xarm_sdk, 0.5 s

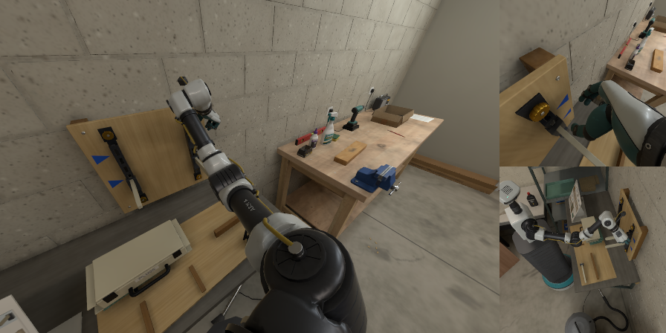R 570 -591 410, 51 6 -86, -9 -99 -13, 49, tips 15 15 124, 23 79 125, 6 78 125, -10 40 64, -21 39 59. Base. Head -60 36. Camera 37 -81 707, 40 -71 -58, -87 -50 0
arm.set_servo_cartesian([569.6, -591.2, 410.4, -171.4, -30.1, -9.8])
arm.set_gripper_position(430)
arm.move_thumb(15.5, 15.0, 124.0)
arm.move_index(23.5, 78.7, 125.5)
arm.move_middle(6.3, 78.4, 125.3)
arm.move_ring(-9.6, 40.3, 64.2)
arm.move_little(-21.4, 39.2, 58.7)
base.move(0.0, 0.0, 0.0)
head.move(-60.3, 35.5)

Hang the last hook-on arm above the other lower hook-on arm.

arm.set_servo_cartesian([549.2, -601.3, 321.0, -163.1, -30.6, 17.0])
arm.set_gripper_position(431)
arm.move_thumb(15.4, 15.0, 124.0)
arm.move_index(23.6, 79.3, 125.1)
arm.move_middle(6.3, 78.6, 125.3)
arm.move_ring(-9.6, 40.3, 65.5)
arm.move_little(-21.2, 39.5, 59.3)
head.move(-60.2, 35.5)
